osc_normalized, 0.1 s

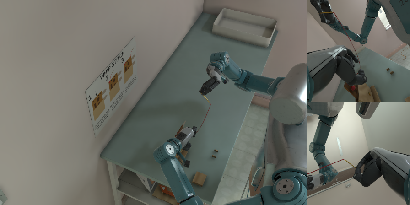R 423 -95 428, 47 77 -43, -36 62 70, 0, tips 18 39 106, 19 50 108, 7 45 63. L 430 -39 195, -24 -45 -86, 20 84 -50, 16, tips 18 -25 106, 17 -69 107, 6 -44 74. Base. Camera 351 828 1339, 19 -66 -72, -96 -27 0

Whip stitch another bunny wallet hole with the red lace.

[-0.001, 0.002, -0.149, 0.014, 0.092, 0.020, 1.00, 0.000, 0.000, 0.000, 0.000, 0.000, 0.000, 0.000, 0.000, 0.000, 0.000, 0.000, 0.000, 0.000, 0.000, 0.000, 0.67, 0.000, 0.000, 0.000, 0.000, 0.000, 0.000, 0.000, 0.000, 0.000, 0.000, 0.000, 0.000]
